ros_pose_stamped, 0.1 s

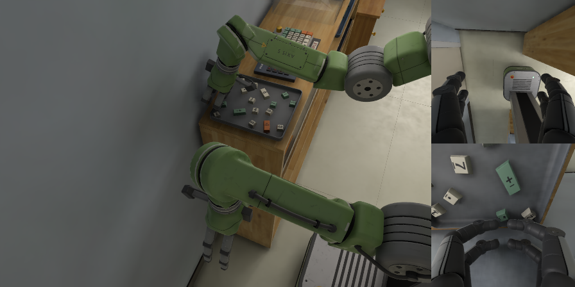R 626 -115 25, 31 0 -95, 1 100 0, 11, tips 18 -13 131, 18 14 130, -18 14 131, -18 -14 131. L 419 242 63, 0 0 -100, 0 -100 0, 126, tips 18 74 147, 18 -74 147, -18 -74 147, -18 74 147. Base. Camera 284 452 749, 31 -48 -82, -90 -43 -9
right_pose: {position: {x: 0.6257, y: -0.1152, z: 0.0248}, orientation: {x: 0.008, y: 0.988, z: 0.000, w: 0.156}}
right_gripper: {position: 0.0111}
right_thumb: {thumb_x: 0.0184, thumb_y: -0.0128, thumb_z: 0.1306}
right_index: {index_x: 0.0184, index_y: 0.0143, index_z: 0.1305}
right_middle: {middle_x: -0.0184, middle_y: 0.0142, middle_z: 0.1307}
right_ring: {ring_x: -0.0184, ring_y: -0.0142, ring_z: 0.1307}
left_pose: {position: {x: 0.4190, y: 0.2422, z: 0.0627}, orientation: {x: -1.000, y: 0.000, z: 0.001, w: 0.000}}
left_gripper: {position: 0.1261}
left_thumb: {thumb_x: 0.0184, thumb_y: 0.0740, thumb_z: 0.1466}
left_index: {index_x: 0.0184, index_y: -0.0741, index_z: 0.1465}
left_middle: {middle_x: -0.0184, middle_y: -0.0741, middle_z: 0.1465}
left_ring: {ring_x: -0.0184, ring_y: 0.0741, ring_z: 0.1465}
base: {forward: 0.0000, left: 0.0000, turn_left: 0.000}

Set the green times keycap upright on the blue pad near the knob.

right_pose: {position: {x: 0.6251, y: -0.1157, z: 0.0226}, orientation: {x: 0.008, y: 0.988, z: 0.000, w: 0.156}}
right_gripper: {position: 0.0036}
right_thumb: {thumb_x: 0.0184, thumb_y: -0.0099, thumb_z: 0.1305}
right_index: {index_x: 0.0184, index_y: 0.0093, index_z: 0.1304}
right_middle: {middle_x: -0.0184, middle_y: 0.0093, middle_z: 0.1306}
right_ring: {ring_x: -0.0184, ring_y: -0.0093, ring_z: 0.1306}
left_pose: {position: {x: 0.4189, y: 0.2421, z: 0.0628}, orientation: {x: -1.000, y: 0.000, z: 0.001, w: 0.000}}
base: {forward: -0.0001, left: 0.0000, turn_left: 0.000}
